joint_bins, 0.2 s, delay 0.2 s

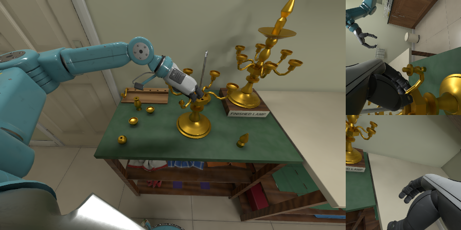R joints 126 76 -83 127 80 -95 75, 455 -332 295, 5 12 -99, 91 -41 0, 52, tips 15 13 124, 24 80 125, 6 80 125. L joints 101 56 -85 109 111 -44 -70, 535 127 200, 54 -22 -81, 25 96 -10, 2, tips 15 -38 124, 24 -54 126, 6 -56 125. Torso joints 234. Base. Camera 172 34 488, 63 30 -72, 43 -90 0

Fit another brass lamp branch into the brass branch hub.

128 128 128 128 128 128 128 139 128 128 128 128 128 128 128 128 128 126 119 132 103 151 99 87 0 128 128 128 128 128 128 128 128 128 128 128 128 128
